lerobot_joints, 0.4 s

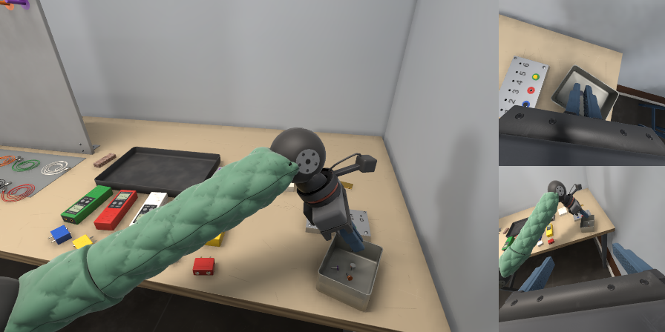R joints -1 26 -13 139 -136 68 -10, 572 -109 276, 57 66 -49, 74 -67 -3, 110. L joints 21 3 -2 91 21 -82 151, 876 178 82, 46 -31 -83, -56 -83 0, 9. Torso joints 846. Camera 559 -88 479, 33 79 -52, 92 -40 -3
{"right_j1.pos": -1.3, "right_j2.pos": 25.8, "right_j3.pos": -12.9, "right_j4.pos": 139.4, "right_j5.pos": -135.8, "right_j6.pos": 67.6, "right_j7.pos": -10.1, "right_grip.pos": 100, "left_j1.pos": 21.0, "left_j2.pos": 2.5, "left_j3.pos": -2.5, "left_j4.pos": 91.5, "left_j5.pos": 20.5, "left_j6.pos": -82.4, "left_j7.pos": 151.2, "left_grip.pos": 8, "t1.pos": 845.6}

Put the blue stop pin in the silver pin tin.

{"right_j1.pos": -1.3, "right_j2.pos": 25.8, "right_j3.pos": -12.9, "right_j4.pos": 139.6, "right_j5.pos": -135.8, "right_j6.pos": 67.7, "right_j7.pos": -10.0, "right_grip.pos": 100, "left_j1.pos": 21.7, "left_j2.pos": 2.2, "left_j3.pos": -3.2, "left_j4.pos": 85.2, "left_j5.pos": 20.4, "left_j6.pos": -76.9, "left_j7.pos": 149.9, "left_grip.pos": 6, "t1.pos": 844.8}
